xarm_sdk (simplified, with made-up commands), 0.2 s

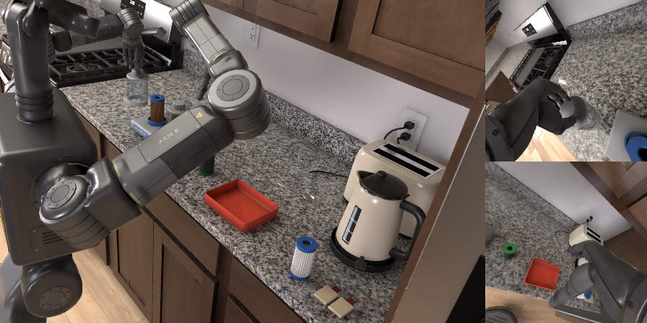R 434 54 1270, 0 0 -100, 100 0 0, 96, tips 15 -12 123, 21 106 124, 4 106 125, -13 107 122, -28 104 102. L 442 671 1111, -1 0 -100, -43 -90 0, 31, tips 16 -24 124, 21 -71 125, 3 -70 126, -13 -64 122, -28 -65 109. Base. Camera -110 -849 1702, 50 70 -51, 85 -52 11
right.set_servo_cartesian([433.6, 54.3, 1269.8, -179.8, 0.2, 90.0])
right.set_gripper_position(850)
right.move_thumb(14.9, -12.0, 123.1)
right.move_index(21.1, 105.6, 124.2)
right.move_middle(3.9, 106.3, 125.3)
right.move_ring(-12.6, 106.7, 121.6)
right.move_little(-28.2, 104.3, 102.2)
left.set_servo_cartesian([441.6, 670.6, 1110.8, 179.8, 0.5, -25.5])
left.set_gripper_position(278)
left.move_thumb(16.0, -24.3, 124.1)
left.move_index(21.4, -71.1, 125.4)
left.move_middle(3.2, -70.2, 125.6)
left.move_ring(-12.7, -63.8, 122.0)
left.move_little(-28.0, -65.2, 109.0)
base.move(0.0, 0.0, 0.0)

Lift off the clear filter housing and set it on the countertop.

right.set_servo_cartesian([433.6, 54.2, 1269.9, -179.8, 0.2, 90.0])
left.set_servo_cartesian([440.9, 670.7, 1065.6, 179.7, 0.0, -32.4])
left.set_gripper_position(150)
left.move_thumb(20.4, -63.0, 107.5)
left.move_index(20.2, -46.8, 117.7)
left.move_middle(4.8, -55.6, 120.5)
left.move_ring(-12.7, -63.7, 122.0)
left.move_little(-27.9, -65.0, 109.0)
